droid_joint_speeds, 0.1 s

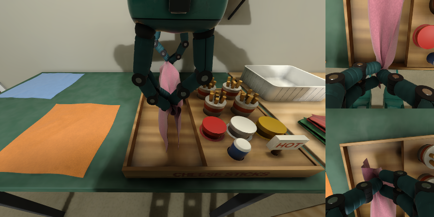R joints 83 19 -49 62 -113 103 -36, 541 -20 172, 0 -1 -100, -4 -100 1, 0, tips 0 -5 143, 12 7 145, -12 6 145. L joints 84 29 -65 110 -97 99 4, 339 -12 172, 0 1 -100, -3 -100 -1, 0, tips 0 5 142, 12 -6 144, -12 -8 145. Torso joints 487. Base. Head 0 40. Camera 193 0 273, 77 0 -64, 0 -100 0

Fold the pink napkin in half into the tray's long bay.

[-0.01, 0.02, 0.00, 0.03, 0.00, 0.01, 0.01, 1.00, 0.000, 0.000, 0.000, 0.000, 0.000, 0.000, 0.000, 0.000, 0.000, 0.01, -0.01, 0.00, 0.00, 0.00, 0.00, 0.01, 1.00, 0.000, 0.000, 0.000, 0.000, 0.000, 0.000, 0.000, 0.000, 0.000, 0.000, 0.001, -0.010, 0.00, 0.00, 0.00]
